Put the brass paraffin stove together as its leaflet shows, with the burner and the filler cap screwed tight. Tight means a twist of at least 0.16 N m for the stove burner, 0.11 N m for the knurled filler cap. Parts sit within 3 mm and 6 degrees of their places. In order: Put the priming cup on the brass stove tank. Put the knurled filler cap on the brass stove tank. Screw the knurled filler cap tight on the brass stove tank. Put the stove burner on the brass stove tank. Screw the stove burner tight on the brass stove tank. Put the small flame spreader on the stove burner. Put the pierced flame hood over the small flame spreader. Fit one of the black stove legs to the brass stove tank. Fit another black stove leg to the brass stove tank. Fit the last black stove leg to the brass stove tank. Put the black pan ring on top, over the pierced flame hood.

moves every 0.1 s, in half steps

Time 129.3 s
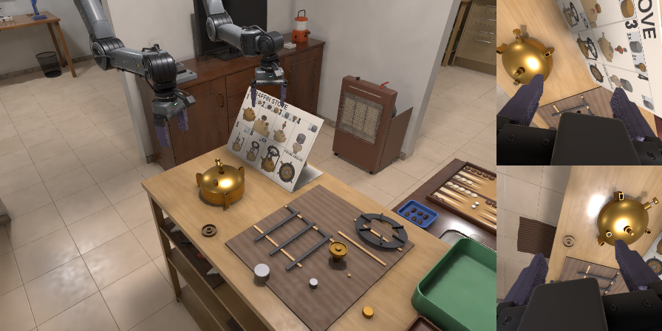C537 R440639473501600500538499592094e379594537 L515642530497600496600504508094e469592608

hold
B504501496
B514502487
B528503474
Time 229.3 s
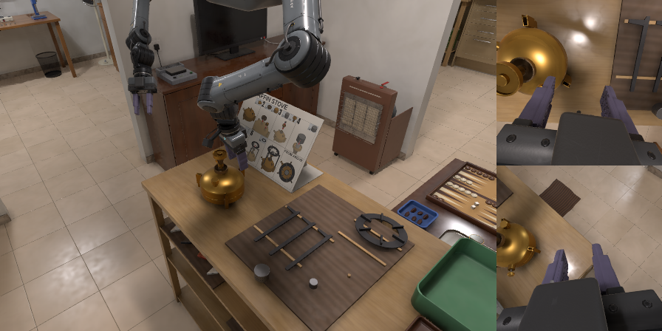C537 R398646527498575434400500503036e389557640 L489667475515598512559501419064e530564426

R421490543502570501500e509484523 L531510458507418492500
R422492544502570501500 L530512460508420494500
R421492545501572498500 L528512458508420497500e568470498
R427492545501568498500 L528514458510420498500e567468499
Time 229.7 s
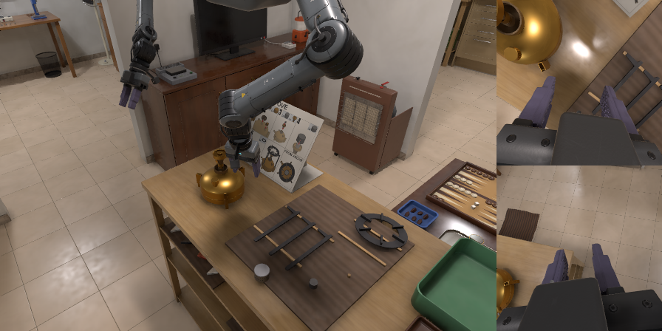C537 R380643537465576445416500554036e391555644 L496670466508596525596500471064e546558425

R434492543503562500500 L525514458510420501500
R449494535503550500500 L525514458510420501500
R465496522501534498500 L524514457510420501500
R480498511500518500500 L524516454509420502500
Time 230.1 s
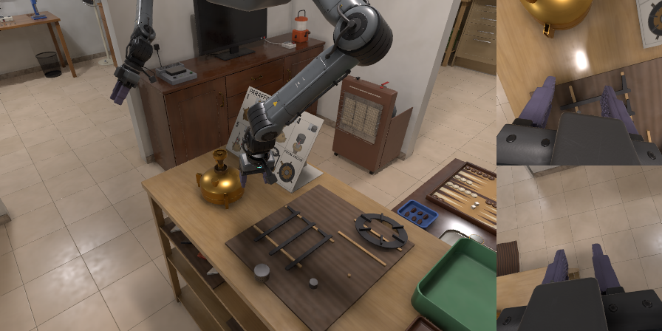C537 R368641545448577463442500582036e391556644 L502673456489594532594500533064e559553427

L524516454508422507500
L525514453508424507500
L525514453508424507500
L522516453505422510500
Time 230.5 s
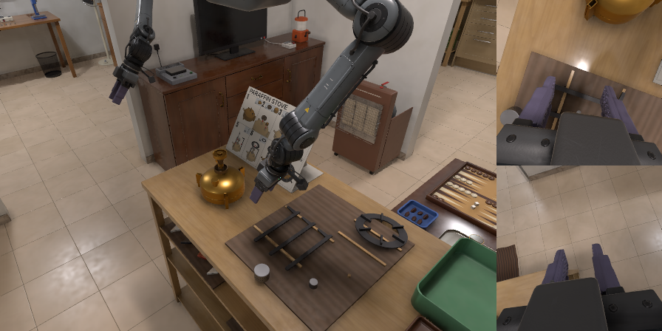C537 R368641545447577464444500583036e391556644 L507677446468591524559499581064e569548430

L525516453503422508500
L526514451503424508500
L526514448501424508500
L529516451498424509500
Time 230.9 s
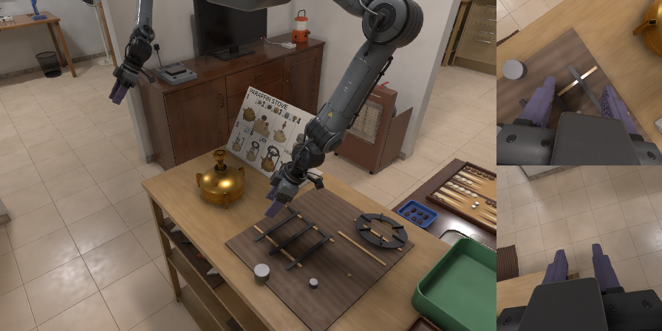C537 R368641545447577464444500583036e391556644 L513680434453588502503499600064e574548433

L528516453498424509500e505518512
L529516451498426509500
L529514448495426509500
L533516452493426508500
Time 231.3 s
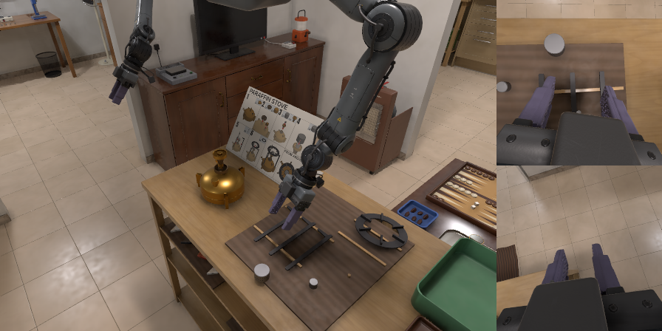C537 R368641545447577464444500583036e391556644 L520683423455585473448499585064e576552437

L535516454495426506500
L533516452493426505500
L536518452492428503500
L542528449492428503500
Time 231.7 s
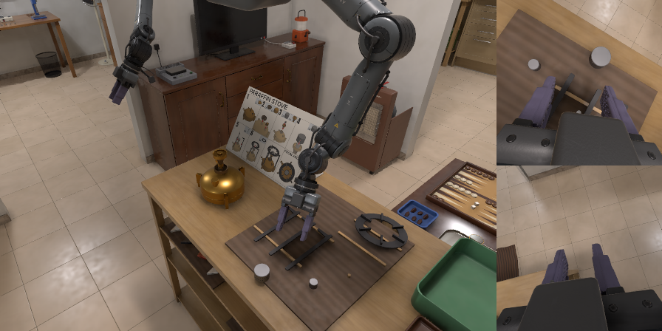C537 R368641545447577464444500583036e391556644 L528687412474581448410499544064e576560441

L546538444492430501500e479548519
R500500500 L546546447493438499500
L542550449493446499500
L536544462496458499500
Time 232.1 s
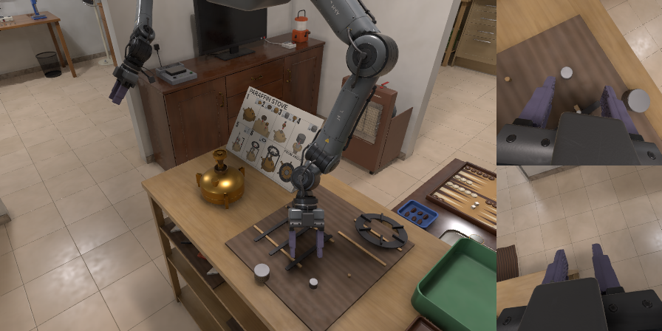C537 R368641545447577464444500583036e391556644 L538696399501577437400499497064e570571446

L522532474498472499500
L513516485500486497500
hold
L500500500500500500500
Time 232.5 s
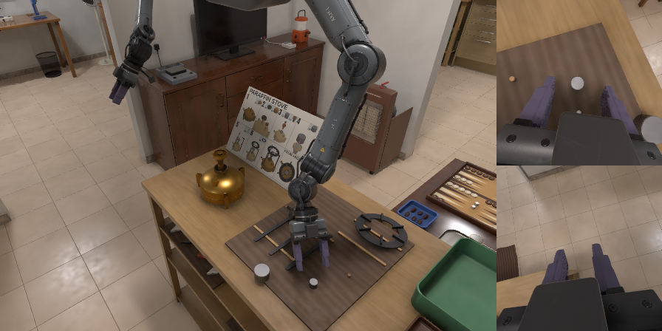C537 R368642545447577464444500583036e391556644 L541701396511577437401500483064e567576448

hold
hold
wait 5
L501516490500500500480
L503530481
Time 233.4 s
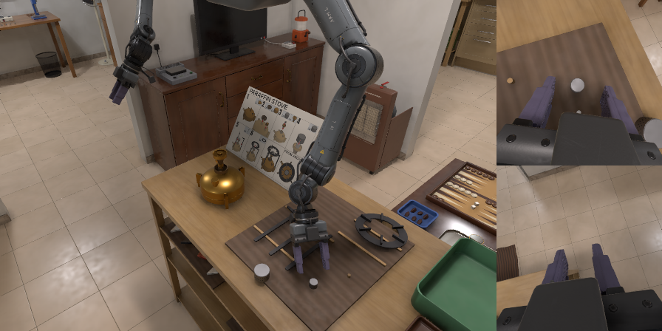C537 R368642545447577464444500583036e391556644 L542702395510577437401500483064e566577449

L501534480
L503532479
L503530481
L503522484
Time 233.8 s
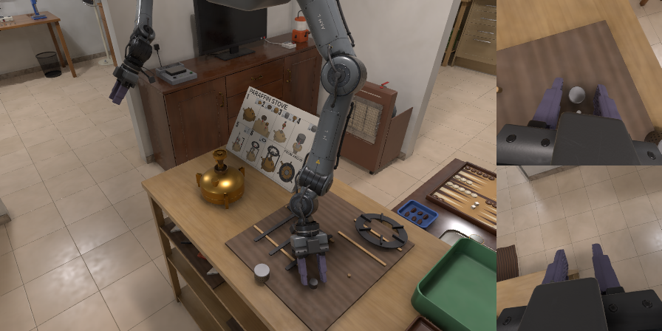C537 R368641545447577464444500583036e391556644 L542710390510577437401500483044e559584452

L502512491
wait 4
L500500500500500500460
L500500500500500500460
L500500500500500500460
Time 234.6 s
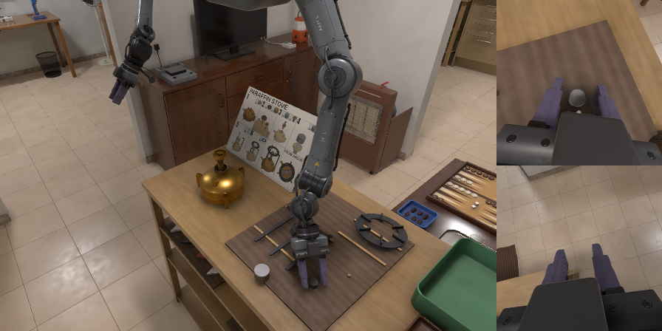C537 R368642545447577464444500583036e391556644 L542711389510577437401500483044e556586453

hold
hold
L500500500500500500467
hold
hold
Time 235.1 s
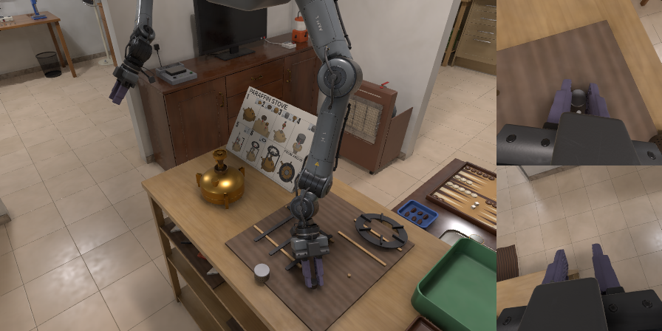C537 R368641545447577464444500583036e391556644 L542711389510577437401500483023e556586453

L500486500
L500462500e536464473
L496440507498506499500e553444464
L483426525500514500500e560430462
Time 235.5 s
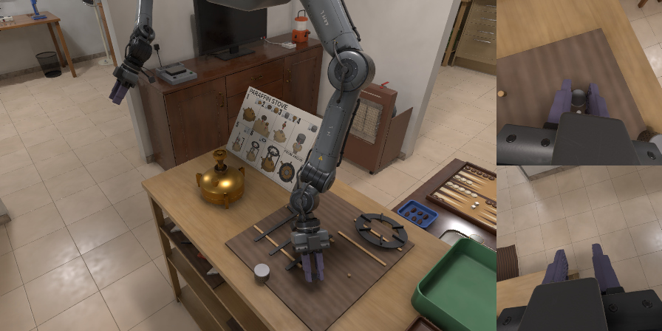C537 R368642545447576464444500583036e391556644 L542703390510576436401500485023e564578448

L467428548500522500500
L454444563500530500500
L443460575500536500500
L442464579500538500500
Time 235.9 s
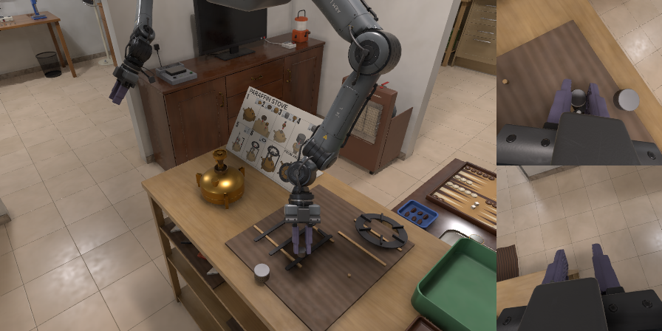C537 R368641545447577464444500583036e391556644 L532690403496577436400500507023e572567443

L443462581500538500500
L443462578499538502500
L442462579499538502500
L442462579500538500500e500492494
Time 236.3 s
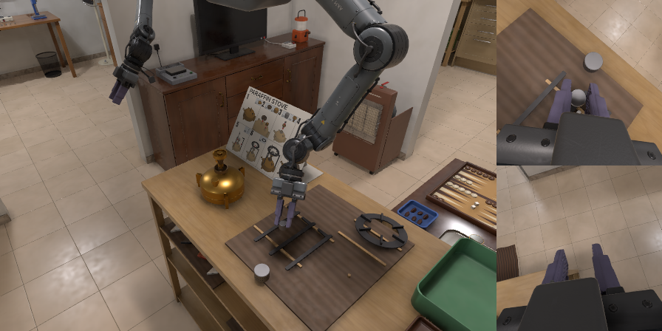C537 R368642545447577464444500583036e391556644 L521682418480577439405500531023e575564443

L442462579500538500500e497494495
L442464579499538502500
L445468579499538502500
L446468578500538500500
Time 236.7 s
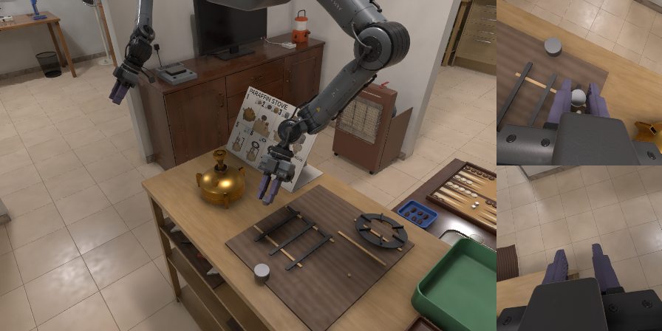C537 R368642545447577464444500583036e391556644 L508674436463577448418500557023e574563442

L447470576500536500500
L449472575502536501500
L450476576502536501500
L450478573500538500500e490508496
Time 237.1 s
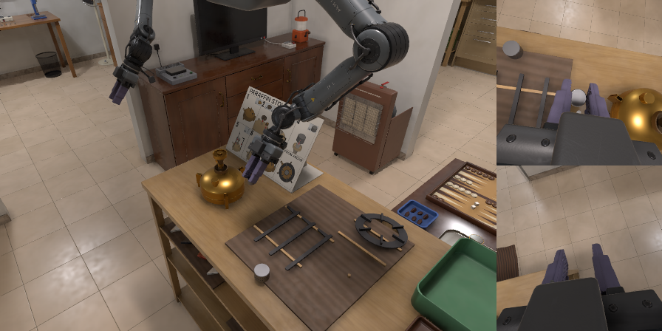C537 R368642545447577464444500583036e391556644 L495667456449577462440500580023e574564443

L452480574500538500500e487508494
L453480573502536501500
L454482574502536501500
L453482573500538500500
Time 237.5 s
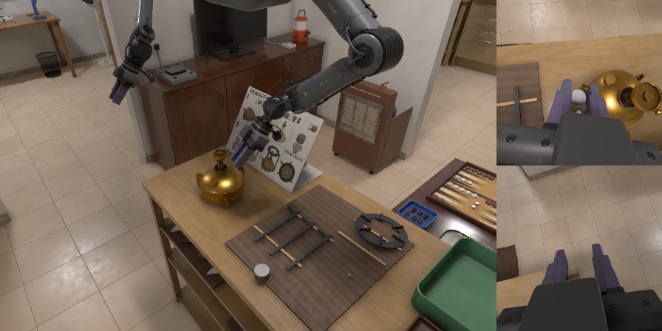C537 R368641545447577464444500583036e391556644 L485662472440577478466500594023e571567442

L453482573500538500500
L454484574500536500500
L456496573500532500500e469526502
L458514570500524500500e462538510
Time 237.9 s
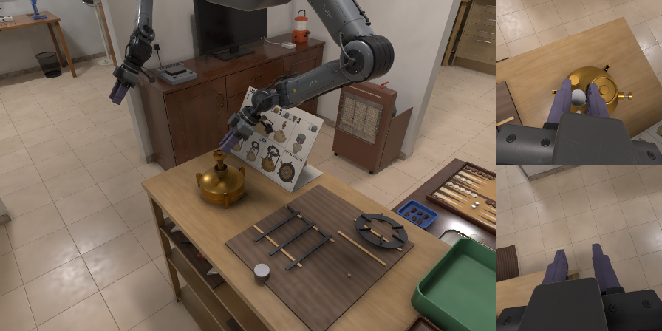C537 R368641545447576464444500583036e391556644 L474660489436577495492500600023e566571443

L464522556500516500500
L475520542501508498500
L485514524501504498500
hold
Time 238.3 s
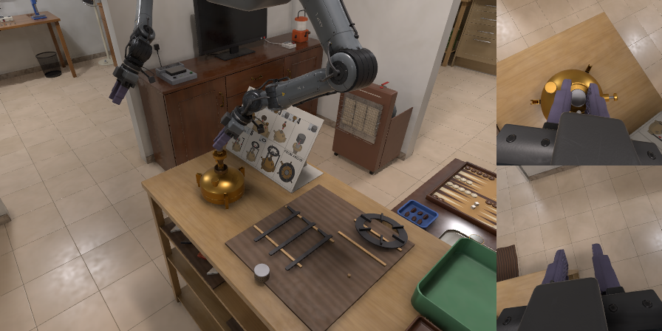C537 R368641545447577464444500583036e391556644 L468664498436577501501500600023e560578446

hold
hold
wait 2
L500502500
L502508501
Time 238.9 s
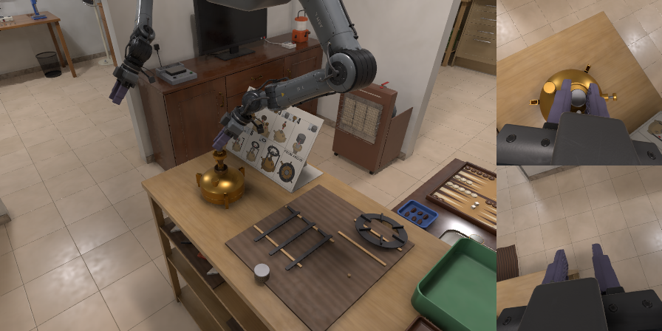C537 R368642545447577464444500583036e391556644 L468664499436577501501500600023e560579446

L500510503
L499510502
L500510500
L500510500
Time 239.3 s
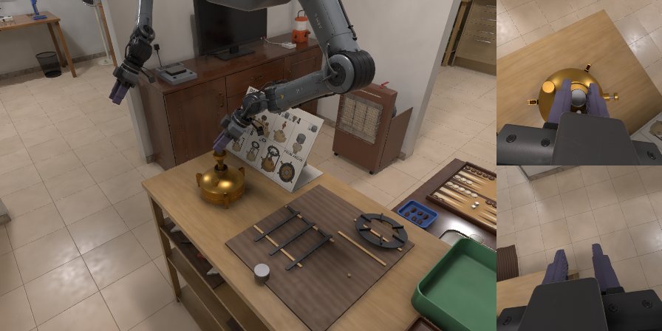C537 R368641545447577464444500583036e391556644 L468667499436577501501500600023e560580447

L500510500
L500508500
L500510500
L500510500
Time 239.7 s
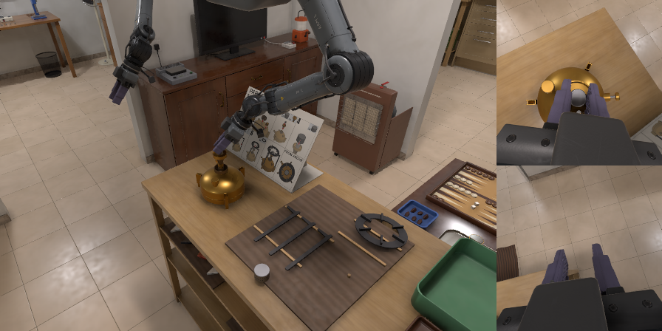C537 R368642545447577464444500583036e391556644 L468669499436577501501500600023e559580448

L500508500
hold
L500500500
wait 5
L500500500500500500514
L500500500500500500511
hold
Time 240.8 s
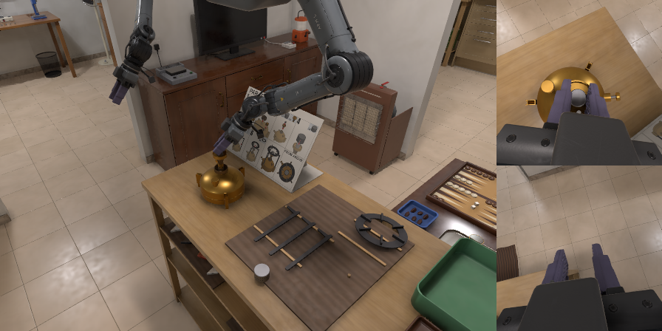C537 R368641545447577464444500583036e391556644 L468669499436577501501500600023e559581448

hold
hold
hold
hold
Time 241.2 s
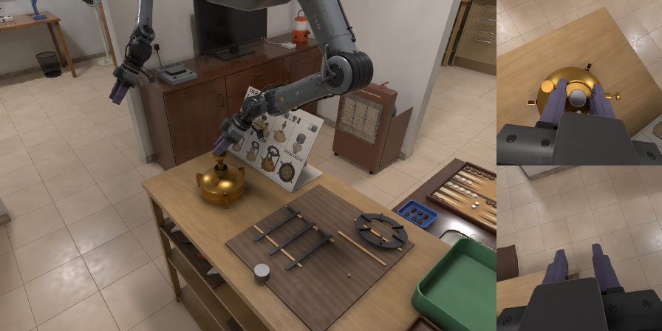C537 R368641545447577464444500583036e391556644 L468669499436577501501500600034e559581448

L506484500
L515462497
L527460478500490500500
L533470452500478500500
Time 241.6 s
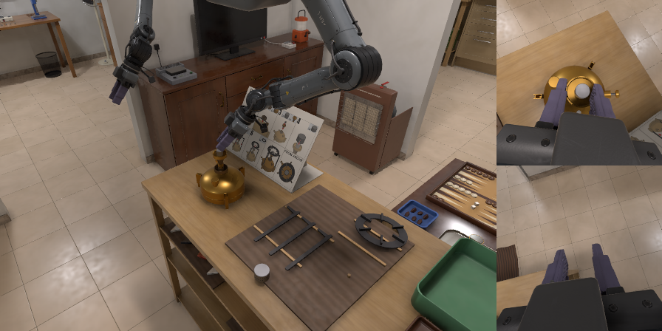C537 R368641545447577464444500583036e391556644 L472662495437577498495499600034e563577446

L536496428500468500500
L533522407500458500500
L533536401500454500500
L534538400500454500500e504496501
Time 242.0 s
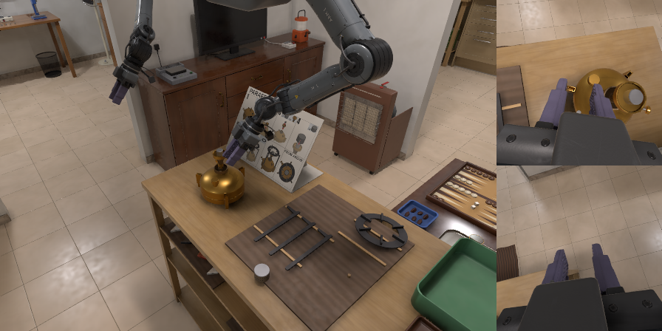C537 R368641545447577464444500583036e391556644 L480667475441577478464499593034e568573446

L535538398500452500500e500498500
L534538397498452499500e500502503
L537538399498454499500e500504503
L537538399500454500500e499504502
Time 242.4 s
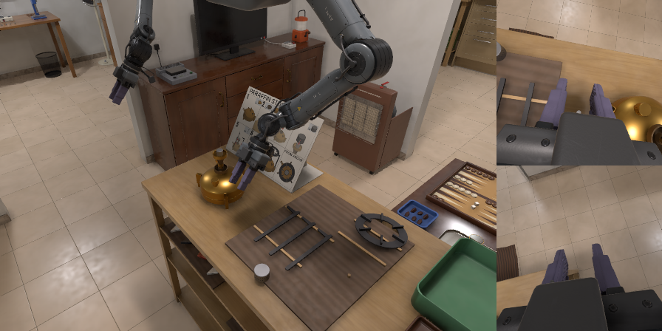C537 R368642545447577464444500583036e391556644 L488676452453577458433499574034e568573446

L537538399500452500500e496506502
L537538402500452500500
L538538404500454500500
L538538404500456497500
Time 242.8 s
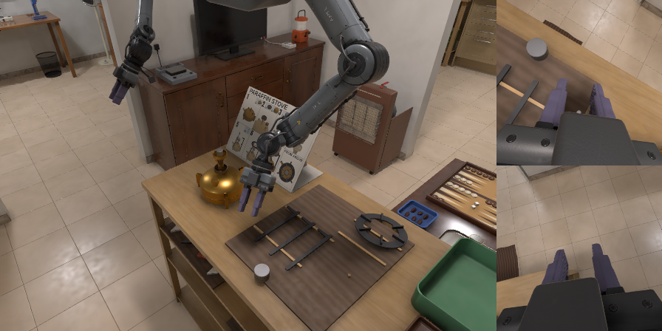C537 R368641545447577464444500583036e391556644 L497684430471577444411499546034e567574447

L534540408500460497500
L534542415500466500500
L530546426500474500500e479518506
L526546433500482500500
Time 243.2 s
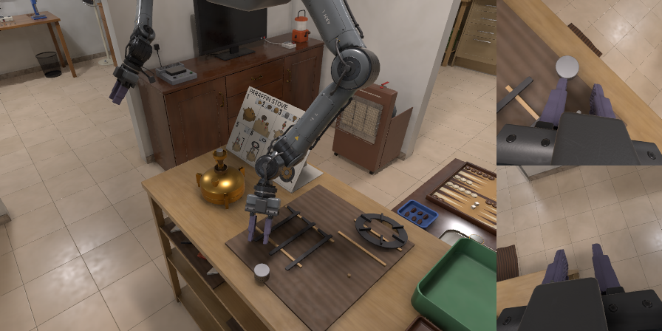C537 R368642545447577464444500583036e391556644 L504694411485577438403500523034e564578449

L517538446500488500500
L514530465501494498500
L509516481501496498500
L504504493500498500500
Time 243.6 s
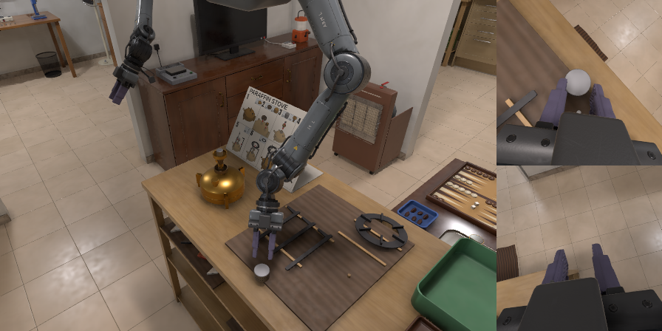C537 R368641545447576464444500583036e391556644 L506700404489577438402500518034e560582450

hold
L500500500
hold
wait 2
L498506496500500500532
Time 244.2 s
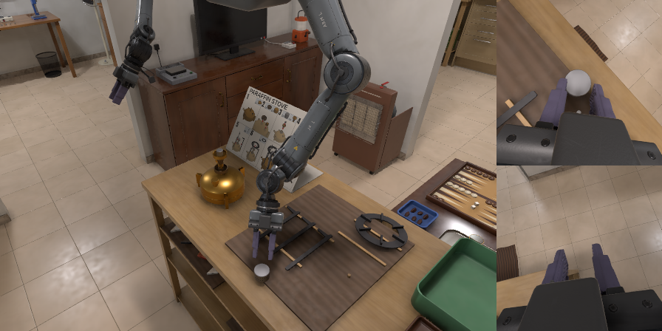C537 R368642545447577464444500583036e391556644 L506700404488577438402500518034e560582450

L498514493
L496520489
L496524486
L497524485
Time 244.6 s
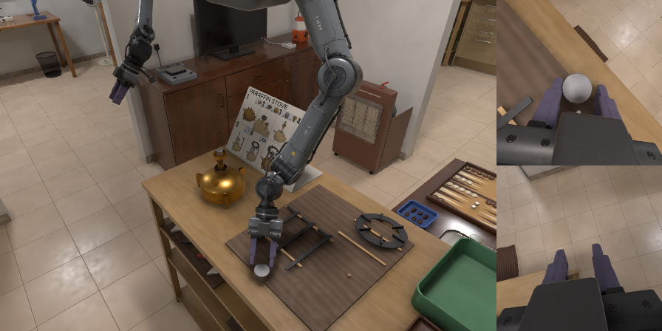C537 R368641545447576464444500583036e391556644 L506705401488577438402500518052e556585452

L498522487
L499518489
L498516490
L499514492
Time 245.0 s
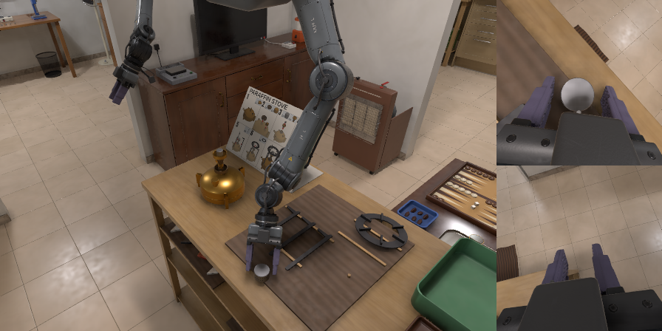C537 R368641545447577464444500583036e391556644 L505709399488577438402500518066e552588454

L498512493
L500506494
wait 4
L500500500500500500460
L500500500500500500460
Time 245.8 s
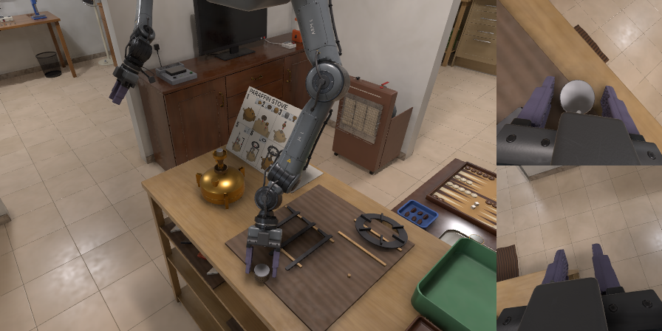C537 R368641545447577464444500583036e391556644 L505710398488577438402500518066e550589454

L500500500500500500460
hold
hold
L500500500500500500460
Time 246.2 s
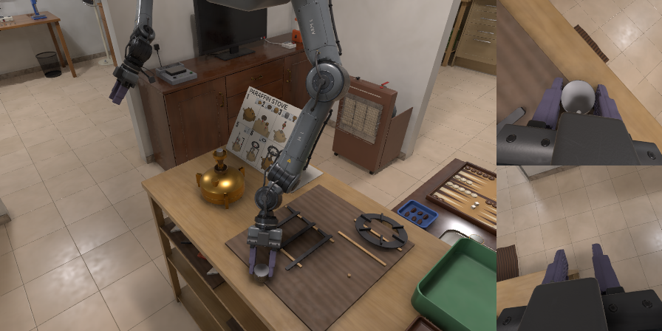C537 R368641545447577464444500583036e391556644 L505710398488577438402500518045e550589454

L500500500500500500490
L500500500500500500490
L500488500500500500490
L500468500
L501442498e544458467
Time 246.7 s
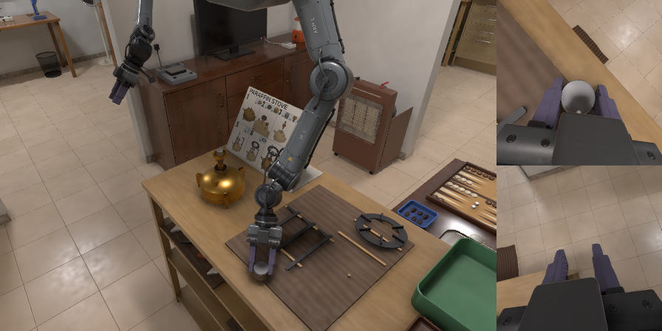C537 R368641545447577464444500583036e391556644 L505707398488577438402500518045e553587453

L501420498e555442458
L501406498e558434458
L501402498
L500400497
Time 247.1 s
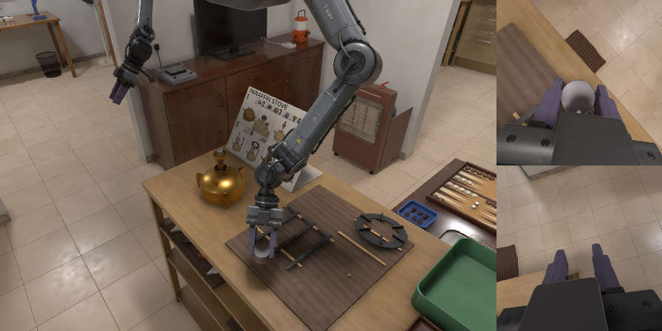C537 R368642545447577464444500583036e391556644 L505687398488577438402500518045e565573444

L498400499
L500404497
L500412497
L500430500
